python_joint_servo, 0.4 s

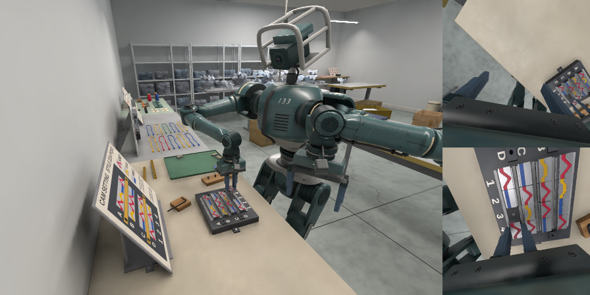R joints 81 18 -100 118 -104 83 19, 307 -13 73, 0 0 -100, 99 -13 0, 21. L joints 136 90 -121 133 -80 100 -113, 297 349 232, 0 0 -100, 39 -92 0, 110. Torso joints 420. Base. Camera 752 633 574, -49 -79 -38, -85 53 0
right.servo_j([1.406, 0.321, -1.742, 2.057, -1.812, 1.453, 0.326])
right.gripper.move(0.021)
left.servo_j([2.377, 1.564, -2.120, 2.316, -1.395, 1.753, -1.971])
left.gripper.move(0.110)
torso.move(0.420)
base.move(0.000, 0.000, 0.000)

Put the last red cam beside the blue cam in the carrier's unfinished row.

right.servo_j([1.380, 0.253, -1.745, 1.990, -1.834, 1.445, 0.382])
right.gripper.move(0.012)
left.servo_j([2.377, 1.566, -2.120, 2.315, -1.394, 1.753, -1.972])
